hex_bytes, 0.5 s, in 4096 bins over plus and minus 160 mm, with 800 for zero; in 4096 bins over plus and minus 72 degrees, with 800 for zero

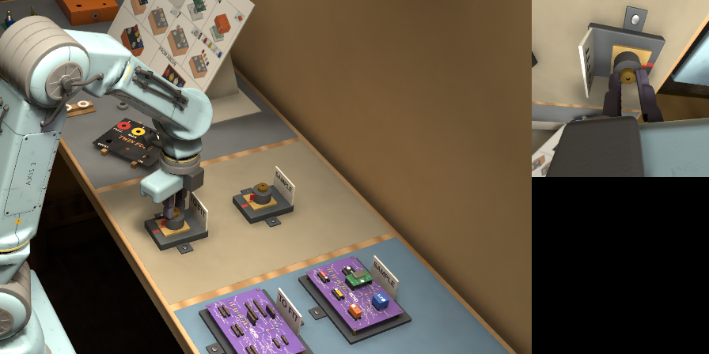R -67 997 1217, -1 100 0, -62 0 -79, 19. Camera 1057, 5 60 80, 100 -9 0

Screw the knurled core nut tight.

85E8348028097FFE43FFF
